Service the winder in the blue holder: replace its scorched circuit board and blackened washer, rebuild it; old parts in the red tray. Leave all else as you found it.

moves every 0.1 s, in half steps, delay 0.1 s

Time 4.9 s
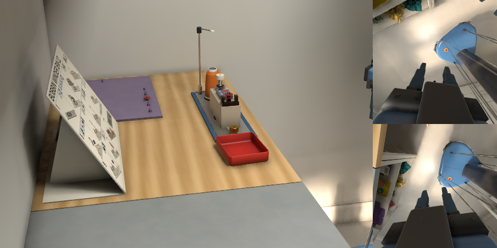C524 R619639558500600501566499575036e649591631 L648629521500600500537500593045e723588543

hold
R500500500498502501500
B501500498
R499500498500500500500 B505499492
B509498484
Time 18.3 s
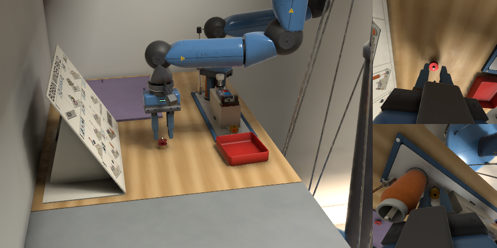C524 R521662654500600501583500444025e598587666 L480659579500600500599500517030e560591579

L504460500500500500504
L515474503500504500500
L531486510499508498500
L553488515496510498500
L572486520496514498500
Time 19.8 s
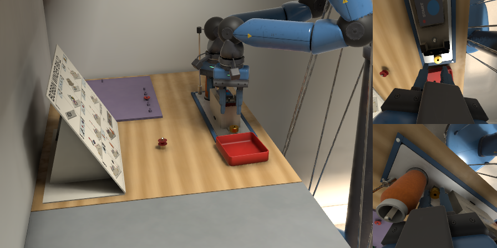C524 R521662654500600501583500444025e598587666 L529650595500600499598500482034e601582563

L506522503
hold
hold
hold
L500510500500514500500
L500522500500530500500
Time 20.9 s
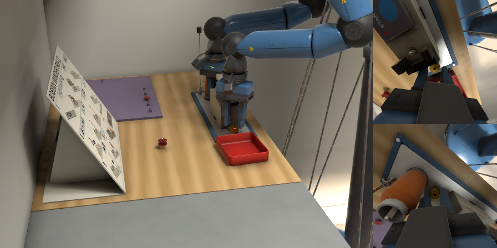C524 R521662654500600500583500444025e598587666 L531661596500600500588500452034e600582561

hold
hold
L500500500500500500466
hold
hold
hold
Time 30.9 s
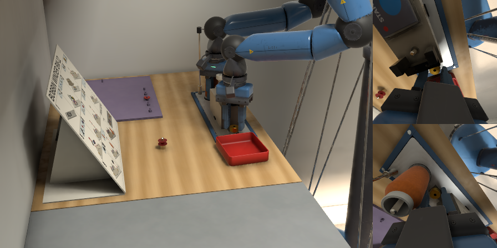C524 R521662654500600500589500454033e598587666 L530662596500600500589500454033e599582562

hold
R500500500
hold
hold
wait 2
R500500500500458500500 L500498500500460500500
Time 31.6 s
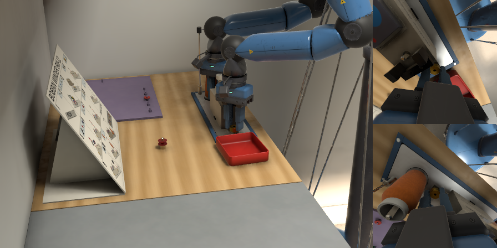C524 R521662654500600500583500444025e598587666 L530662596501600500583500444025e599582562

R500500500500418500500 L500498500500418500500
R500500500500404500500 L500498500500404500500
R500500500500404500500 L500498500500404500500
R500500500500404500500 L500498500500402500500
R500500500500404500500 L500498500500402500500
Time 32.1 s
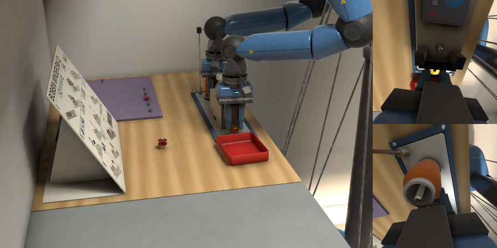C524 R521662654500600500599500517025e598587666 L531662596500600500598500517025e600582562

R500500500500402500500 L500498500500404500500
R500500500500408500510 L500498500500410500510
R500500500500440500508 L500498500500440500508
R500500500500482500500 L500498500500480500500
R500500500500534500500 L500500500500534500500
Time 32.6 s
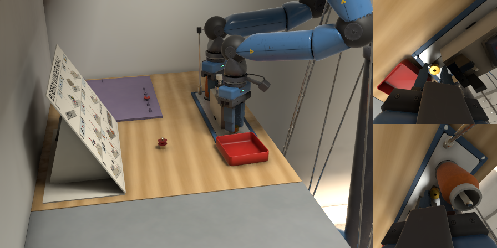C524 R521662654500600500562500578025e598587666 L530662596500600501562500578035e600582562

R500500500500576500500 L500500500500576500500
R500500500500594500500 L500500500500594500500
R500500500500596500500 L500500500500598500500
R500500500500596500500 L502500499498598501500
R500498500500598500500 L502500499498596501500
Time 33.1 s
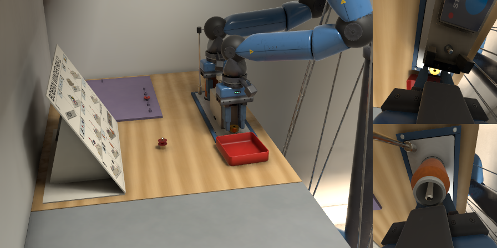C524 R521662654500600500599500516033e598587666 L530662596500600500599500515033e600582562

R500498500500598500500 L501500502500596500500
R500500500500590500467 L500500500500592500467
R500500500500560500500 L500498500500560500500
R500500500500520500500 L500498500500520500500
R500500500500466500500 L500500500500466500500
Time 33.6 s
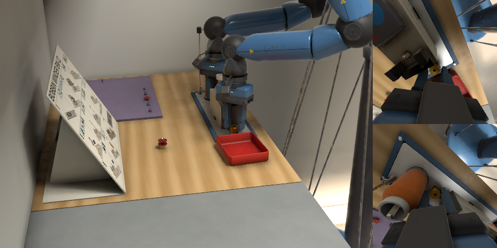C524 R521662654500600500584500446029e598587666 L531662596500600500584500446033e600582561

R500500500500424500500 L500500500500424500500
R500500500500406500500 L500500500500406500500
R500500500500402500500 L500500500500402500500
R500500500500402500500 L500500500500402500500
R500500500500402500500 L500500500500402500500
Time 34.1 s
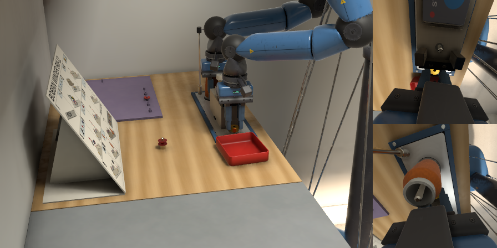C524 R521662654500600500599500517024e598587666 L531662596500600500598500517024e600582561

R500500500500404500500 L500500500500404500500
R500500500500410500510 L500500500500410500510
R500500500500440500509 L500500500500440500509
R500500500500480500500 L500500500500480500500
R500500500500534500500 L500500500500532500500
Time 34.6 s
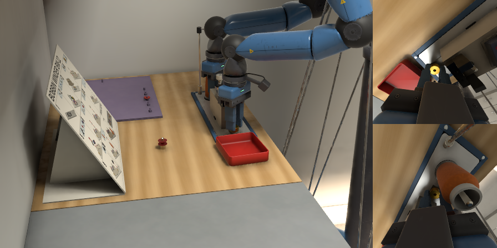C524 R521662654500600500562500578024e598587666 L530662596500600500562500578027e600582562

R500500500500576500500 L500500500500576500500
R500500500500594500500 L500500500500594500500
R500498500500598500500 L500500500500598500500
R500498500500598500500 L500500500500598500500
R500500500500596500500 L500498500500596500500
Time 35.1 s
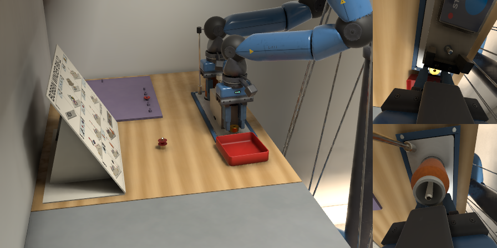C524 R521662654500600500599500515033e598587666 L530662596500600500599500515033e600582562

R500500500500596500500 L500498500500596500500
R500500500500590500467 L500500500500592500467
R500500500500560500500 L502500499500560500500
R500500500500526500500 L500500500500526500500
R500498500500508500500 L500500500500508500500
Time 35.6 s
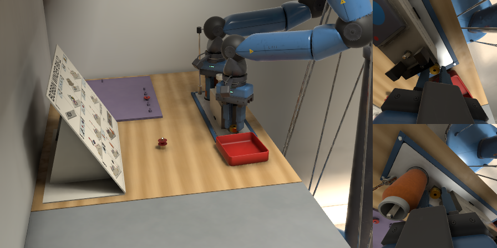C524 R521662654501600500584500445029e598587666 L531662596500600500584500446024e600582562

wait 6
L500502500
hold
hold
R501496502500458500500 L500502500500458500500
R501496502500418500500 L500502500500418500500
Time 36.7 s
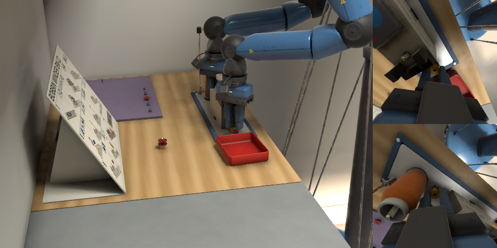C524 R521662654501600500585500447024e598587666 L531662596500600500585500447023e599582562

R500498500500404500500 L500502500500404500500
R500498500500402500500 L500502500500402500500
R500498500500402500500 L500502500500400500500
R500498500500404500500 L500502500500402500500
R500498500500404500500 L500502500500402500500
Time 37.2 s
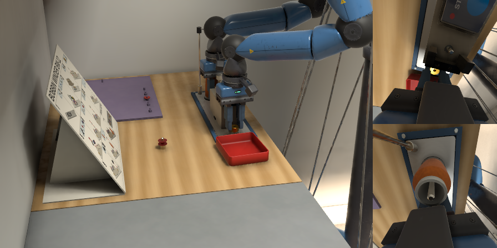C524 R521662654500600500594500535023e598587666 L531662596500600500594500535023e600582562

R500498500500408500510 L500502500500408500510
R500498500500440500500 L500502500500438500500
L500502500500478500500
R500498500500532500500 L500502500500532500500
R500498500500578500500 L500502500500576500500
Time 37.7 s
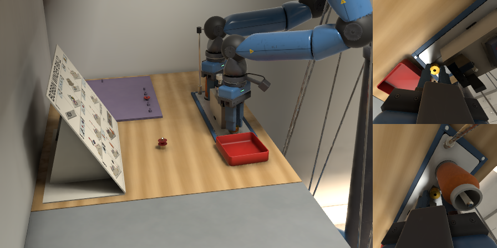C524 R521662654500600500565500576033e598587666 L531662596500600500565500576030e600582562

R500498500500596500500 L500500500500594500500
R500500500498596501500 L500498500500596500500
R502500499498596501500 L500498500500598500500
R503500501500598500500 L500500500500598500500
R500500500500598500500 L500500500500596500500
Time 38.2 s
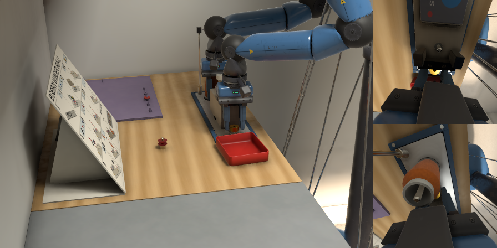C524 R521662654500600500600500497033e598587666 L531662596500600500600500497033e600582562

R500500500500590500467 L500500500501590502467
R500498500500560500500 L500500500501560502500
R500498500500520500500 L500500500500520500500
R500500500500466500500 L500498500500466500500
R500500500500424500500 L500498500500424500500
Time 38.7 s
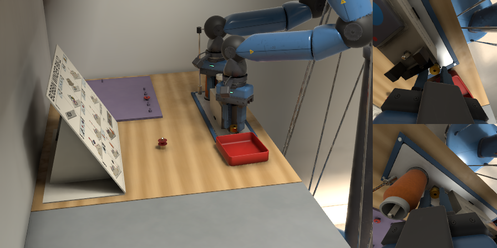C524 R521662654500600500586500449024e598587666 L531662596500600500586500449026e600582562

R500500500500406500500 L500500500500406500500
R500500500500402500500 L500500500500402500500
R500500500500402500500 L500500500500402500500
R500500500500402500500 L500500500500404500500
R500500500500402500500 L500498500500404500500
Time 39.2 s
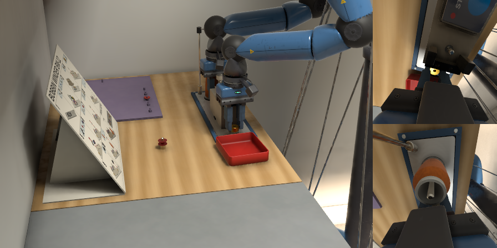C524 R521662654500600500594500535023e598587666 L531662596500600500593500536024e600582561

R500500500500410500510 L500498500500408500510
R502500499500440500500 L500500500500440500500
R502500499500480500500 L500500500500482500500
R502500499500534500500 L500500500500534500500
R502500499500578500500 L500500500500576500500
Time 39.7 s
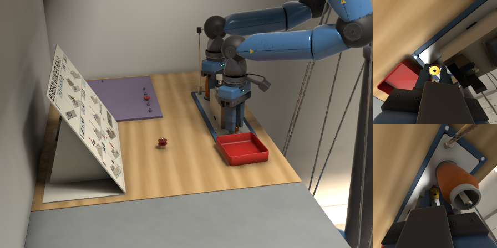C524 R521662654500600500565500576029e598587666 L531662596500600500565500576034e600582561

R500500500500594500500 L500498500500594500500
R498500501500596500500 L500498500500596500500
R498498501500596500500 L500500500500596500500
R500498500500598500500 L500500500500598500500
R500500500500598500500 L500500500500598500500
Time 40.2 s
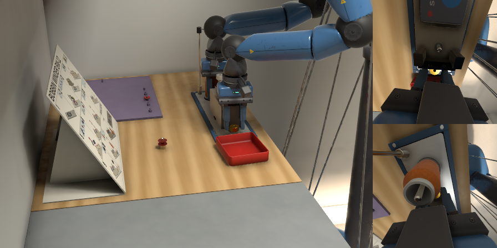C524 R521662654500600500600500497033e598587666 L531662596500600500600500497034e600582562

R500500500500590500467 L500500500500590500466
R500500500500560500500 L502500499500558500500
R500500500500526500500 L502498499500526500500
R500500500500508500500
hold
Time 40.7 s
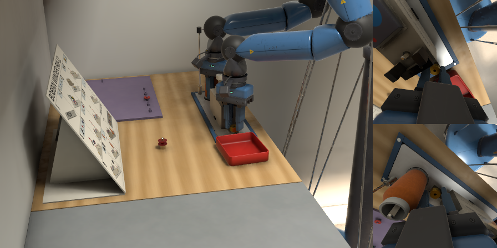C524 R521662654500600500583500444033e598587666 L531662596500600500583500444025e600582562

L500498500500500500500
hold
hold
hold
hold
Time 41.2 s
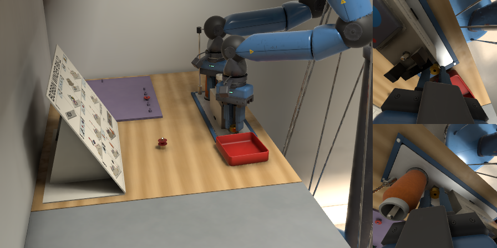C524 R521662654500600500583500444023e598587666 L531662596500600500583500444025e600582562

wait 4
R500498500500458500500 L500496500500458500500
R500498500500418500500 L500496500500418500500
R500498500500404500500 L500496500500404500500
R500498500500402500500 L500496500500404500500
R500498500500402500500 L500496500500404500500
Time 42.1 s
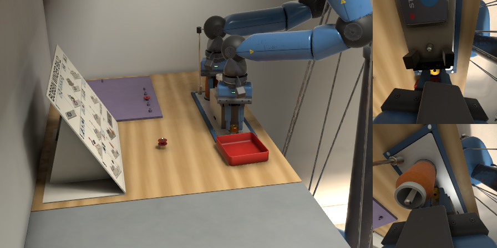C524 R521662654500600500600500499023e598587666 L531662596500600500600500499025e600582562

R500498500500404500500 L500496500500402500500
R500498500500404500500 L500496500500402500500
R500498500500408500510 L500496500500408500510
R500498500500440500500 L500496500500440500509
R500498500500480500500 L500496500500482500500
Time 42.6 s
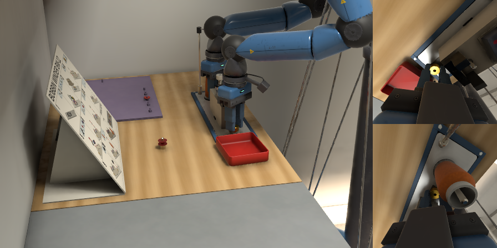C524 R521662654500600500565500576023e598587666 L531662596500600500565500576025e600582561

R500498500500532500500 L500496500500534500500
R502500499500576500500 L502500499500576500500
R503500501500594500500 L502502499500594500500
R503500501500598500500 L500500500500596500500
R500500500500598500500 L500500500500596500500
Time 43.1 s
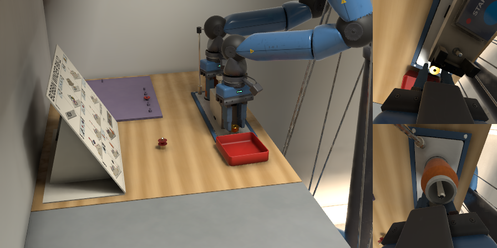C524 R521662654500600500594500534033e598587666 L531662596500600500594500533034e600582562

R500500500500598500500 L500500500500598500500
R500500500500598500500 L500500500500598500500
R500500500500590500467 L500500500500590500466
R500498500500560500500 L500500500500560500500
R500498500500520500500 L500498500500520500500
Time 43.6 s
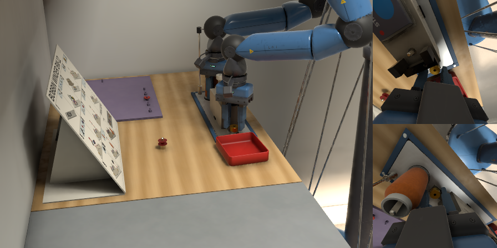C524 R521662654500600500586500449033e598587666 L530662596500600500586500450034e600582562

R500500500500466500500 L502498499500466500500
R500500500500424500500 L502500499500424500500
R500500500500406500500 L500500500500406500500
R500500500500402500500 L500500500500402500500
R500500500500402500500 L500500500500402500500
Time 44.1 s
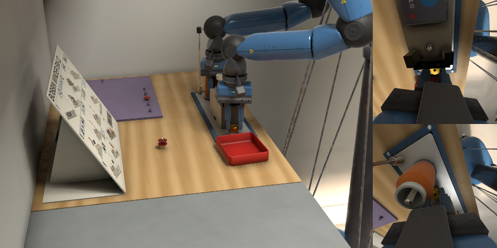C524 R521662654500600500600500499024e598587666 L531662596500600501600500499025e600582562

R502500499500402500500 L500500500500404500500
R502500499500402500500 L500500500500402500500
R502500499500410500510 L500500500500408500510
R502500499500440500509 L500500500500440500508
R502500499500480500500 L500500500500480500500
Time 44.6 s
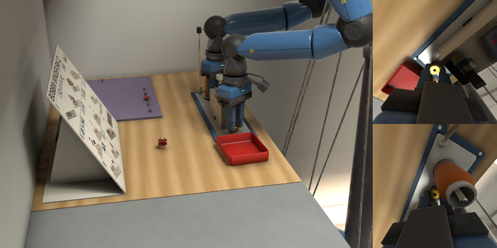C524 R521662654500600501566500576024e598587666 L531662596500600500565500576025e600582562

R502500499500534500500 L500500500500534500500
R502500499497576499500 L500500500500578500500
R500498500498594501500 L500500500500594500500
R498498501500598500500 L500500500500596500500
R500500500500598500500 L500500500500598500500
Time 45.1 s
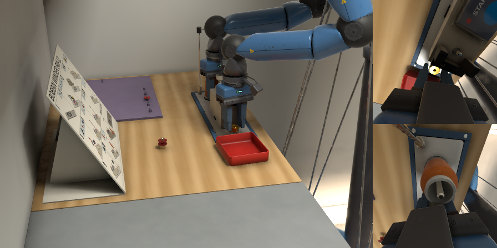C524 R521661654500600500594500533033e599588666 L531662596500600501594500534033e600582562

R500500500500598500500 L500498500500598500500
R500500500500596500500 L500498500498596501500
R500498500500590500467 L500500500498590501467
R500498500500560500500 L500500500500560500500
R500500500500526500500 L500500500500526500500
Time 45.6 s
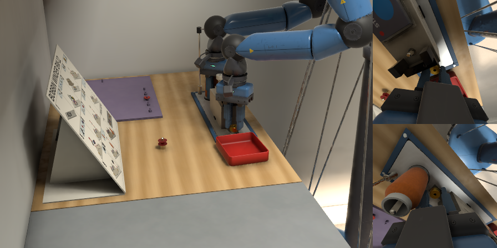C524 R521661654500600500586500449033e598587666 L531662596500600500586500449024e600582561

R500500500500508500500 L500500500500508500500
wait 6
L500502500
hold
hold
R500500500500458500500 L500502500500458500500
R500500500500418500500 L500502500500418500500
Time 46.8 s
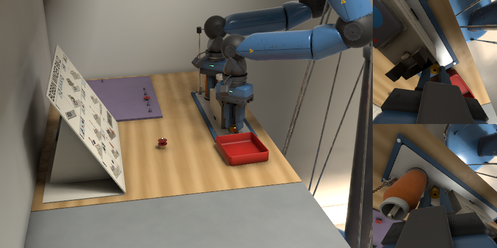C524 R521662654500600500583500444024e598587666 L531662596500600500583500444024e600582562

R500500500500404500500 L500502500500404500500
R500500500500404500500 L500502500500402500500
R500500500500402500500 L500502500500400500500
R500500500500402500500 L500502500500400500500
R500500500500404500500 L500502500500402500500
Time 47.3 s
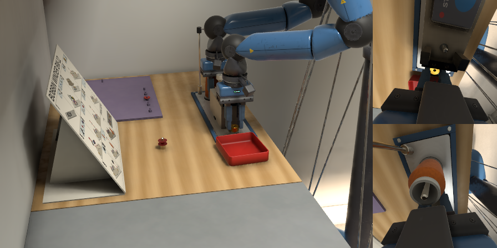C524 R521662654500600500596500526024e598587666 L531661596500600500597500526024e600582561

R502500499500410500510 L500502500500408500510
R502500499500440500509 L500502500500438500509
R502500499500480500500 L500502500500480500500
R502500499500532500500 L500500500500532500500
R500498500500576500500 L500500500500576500500
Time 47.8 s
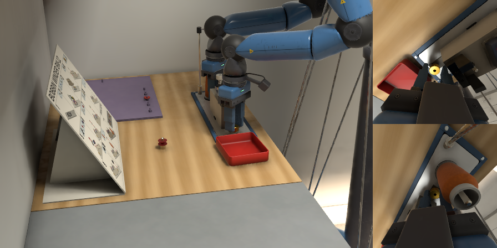C524 R521662654500600500563500578031e598588666 L530662596500600500562500578034e600582562

R500498500500594500500 L500500500500594500500
R498500501500598500500 L500500500500596500500
R498500501500598500500 L500498500500598500500
R500498500500596500500 L500498500500598500500
R500500500500596500500 L502500499500598500500
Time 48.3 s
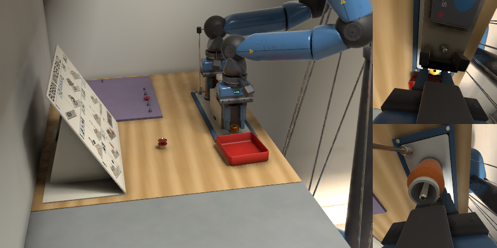C524 R521662654500600500600500506033e598587666 L530662596500600500600500506033e599582562

R500500500500592500466 L502500499500590500467
R500498500500560500500 L500500500500560500500
L500500500500520500500
R500500500500466500500 L500500500500466500500
R500500500500422500500 L500500500500422500500
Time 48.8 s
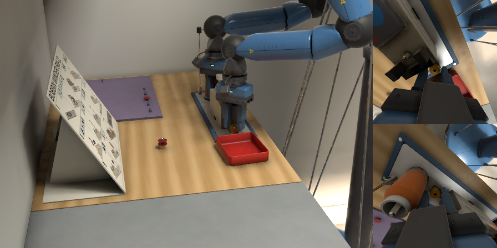C524 R521661654500600500584500446026e598587666 L531662596500600500584500446033e600582562

R500500500500406500500 L500500500500406500500
R500500500500404500500 L500500500500404500500
R500500500500404500500 L500500500500404500500
R500500500500402500500 L500500500500402500500
R500500500500402500500 L500500500500402500500
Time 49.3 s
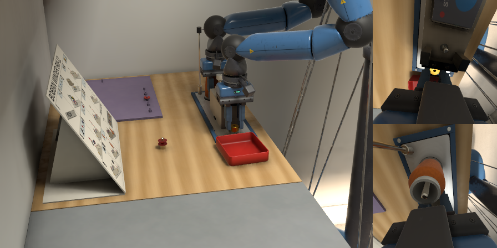C524 R521661654500600500597500526025e598587666 L531662596500600500597500526025e600582562

R500500500500408500510 L500500500500408500510
R500500500500440500508 L500500500500440500508
R500500500500480500500 L500500500500482500500
R500500500500534500500 L500500500500534500500
R500500500500576500500 L500500500500576500500
